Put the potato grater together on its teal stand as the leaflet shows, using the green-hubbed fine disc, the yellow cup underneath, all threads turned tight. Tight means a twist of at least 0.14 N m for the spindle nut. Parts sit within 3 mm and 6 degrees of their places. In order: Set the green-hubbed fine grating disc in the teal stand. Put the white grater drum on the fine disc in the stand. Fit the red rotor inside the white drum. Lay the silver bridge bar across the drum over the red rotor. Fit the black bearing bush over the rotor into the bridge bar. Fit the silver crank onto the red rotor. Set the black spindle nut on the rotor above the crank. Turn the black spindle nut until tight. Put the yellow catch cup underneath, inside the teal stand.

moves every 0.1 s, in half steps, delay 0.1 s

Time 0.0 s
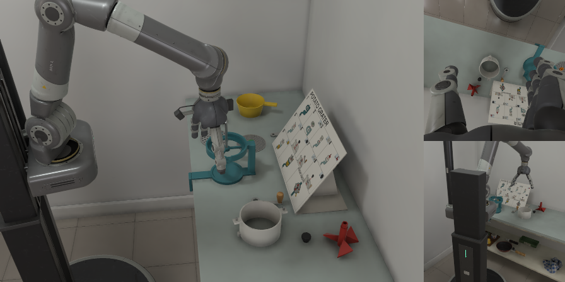C536 R495702528500600500473500596152t500408676i530590678m500590678r470590678e404597541

hold
B505500500
B518500500
B533500500
B545500500
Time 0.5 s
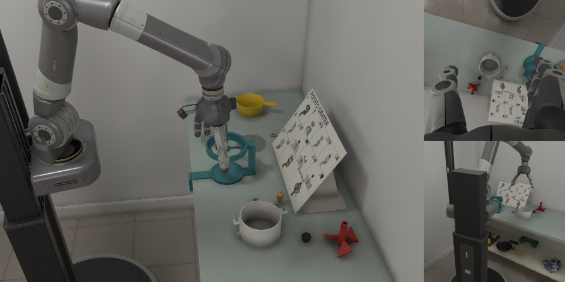C536 R502701530501600500473500596152t500408676i530590678m500590678r470590678e411597543

B550500500
B548500500
B539500500
B526500500
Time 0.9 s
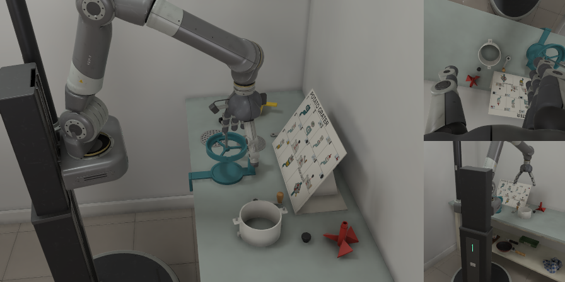C536 R523702535500600500473500596152t500408676i530590678m500590678r470590678e431597548

hold
hold
hold
hold
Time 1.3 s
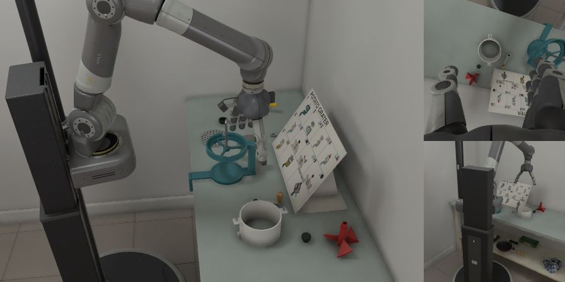C536 R524701536500600500473500596152t500408676i530590678m500590678r470590678e433597549

hold
hold
hold
hold
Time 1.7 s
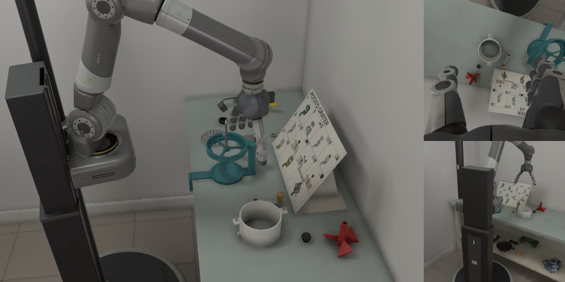C536 R524702536500600500473500596152t500408676i530590678m500590678r470590678e433597549

hold
R500506500
R500518500e500518500
R500528500e498532500
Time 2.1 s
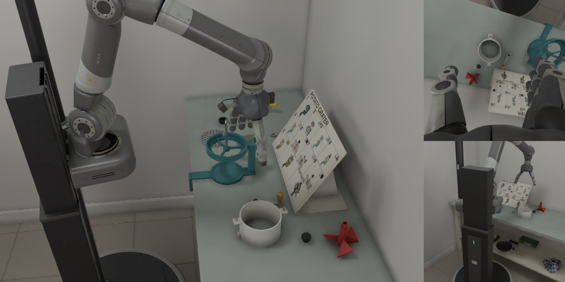C536 R524704536500600500473500596152t500408676i530590678m500590678r470590678e433599549

R500524500e498530500
R500512500e498514500
hold
hold
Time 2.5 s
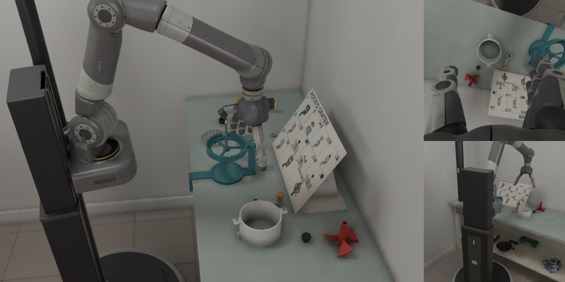C536 R524707536500600500473500596152t500408676i530590678m500590678r470590678e433603549

hold
Ri500504498r500504498
Ri500515493r500515493
Ri500524487r500524487
Ri500528483r500528483
Ri500522485r500522485
